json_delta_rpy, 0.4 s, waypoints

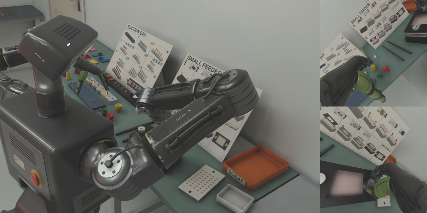R 396 -87 907, 0 0 -100, 94 -35 0, 21, tips 33 30 122, 25 70 125, 4 61 124, -10 42 56, -22 41 51. L 383 331 961, 1 0 -100, -91 42 0, 96, tips 15 12 123, 21 -106 124, 4 -106 125, -13 -107 122, -28 -104 102. Base. Camera -315 -624 1563, 66 56 -50, 67 -74 5

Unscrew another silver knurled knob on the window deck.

{"right": {"position": {"x": 0.7, "y": 3.2, "z": 0.3}, "rotation": {"roll": -0.1, "pitch": 0.2, "yaw": -47.6}, "grip": 0.38, "thumb": {"thumb_x": -16.5, "thumb_y": -8.1, "thumb_z": 2.0}, "index": {"index_x": -1.5, "index_y": 3.5, "index_z": 0.0}, "middle": {"middle_x": 2.5, "middle_y": 12.9, "middle_z": 0.8}, "ring": {"ring_x": 0.0, "ring_y": -1.3, "ring_z": 7.8}, "little": {"little_x": 1.0, "little_y": -2.1, "little_z": 6.6}}, "left": {"position": {"x": 0.6, "y": 1.0, "z": -0.3}, "rotation": {"roll": -0.2, "pitch": 0.0, "yaw": 0.0}}}
